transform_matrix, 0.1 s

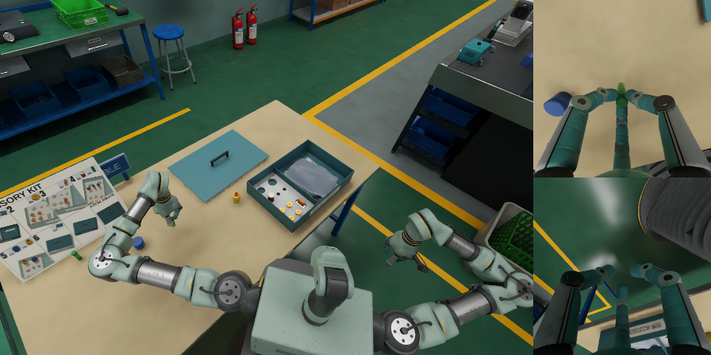R 330 -280 150, 0 0 -100, 1 100 0, 27, tips 0 -21 146, 19 11 147, -19 11 147. L 307 572 82, 0 0 -100, 84 -54 0, 13, tips 0 14 147, 13 -7 147, -12 -8 147. Base. Camera -182 113 1062, 63 11 -77, 23 -97 5
right matrix: -1.000 0.010 0.005 0.330 0.010 1.000 -0.002 -0.280 -0.005 -0.002 -1.000 0.150; gripper: 0.027; thumb: 0.000 -0.021 0.146; index: 0.019 0.011 0.147; middle: -0.019 0.011 0.147
left matrix: 0.540 0.841 0.003 0.307 0.841 -0.540 -0.001 0.572 0.001 0.003 -1.000 0.082; gripper: 0.013; thumb: 0.000 0.014 0.147; index: 0.013 -0.007 0.147; middle: -0.012 -0.008 0.147
base: 0.000 0.000 0.000

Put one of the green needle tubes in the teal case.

right matrix: -1.000 0.010 0.005 0.330 0.010 1.000 0.000 -0.280 -0.005 0.000 -1.000 0.150; thumb: 0.000 -0.021 0.147
left matrix: 0.541 0.841 0.002 0.323 0.841 -0.541 0.000 0.546 0.001 0.002 -1.000 0.114; gripper: 0.000; thumb: 0.000 0.009 0.145; index: 0.008 -0.003 0.144; middle: -0.006 -0.004 0.144
